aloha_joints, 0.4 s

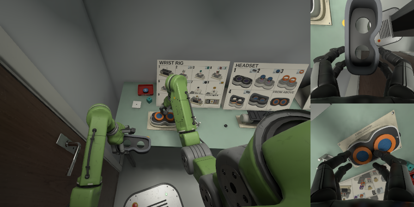R joints 5 -3 35 82 117 151 69, 484 -236 86, 0 0 -100, 72 69 0, 53, tips 19 -33 147, 18 36 147, -18 35 147, -18 -36 147. L joints -19 -39 79 68 64 -139 56, 381 46 119, -6 -17 -98, -94 33 0, 75, tips 19 45 146, 18 -46 146, -18 -42 146, -18 41 146. Torso joints 753. Base. Head -17 54. Camera 102 -22 789, 56 -17 -81, -30 -95 0
[-0.338, -0.674, 1.381, 1.190, 1.109, -2.420, 0.980, 0.59, 0.019, 0.045, 0.146, 0.018, -0.046, 0.146, -0.018, -0.042, 0.146, -0.018, 0.041, 0.146, 0.094, -0.055, 0.610, 1.435, 2.051, 2.633, 1.196, 0.42, 0.019, -0.033, 0.147, 0.018, 0.036, 0.147, -0.018, 0.035, 0.147, -0.018, -0.036, 0.147, 0.753, 0.000, 0.000, 0.000, -0.301, 0.948]

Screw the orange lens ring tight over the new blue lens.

[-0.338, -0.673, 1.381, 1.190, 1.110, -2.420, 0.979, 0.47, 0.018, 0.012, 0.139, 0.020, 0.005, 0.130, -0.016, 0.007, 0.128, -0.016, -0.010, 0.128, 0.094, -0.125, 0.759, 1.319, 2.115, 2.555, 0.432, 0.42, 0.019, -0.034, 0.147, 0.018, 0.035, 0.147, -0.018, 0.035, 0.147, -0.018, -0.036, 0.147, 0.753, 0.000, 0.000, 0.000, -0.301, 0.948]
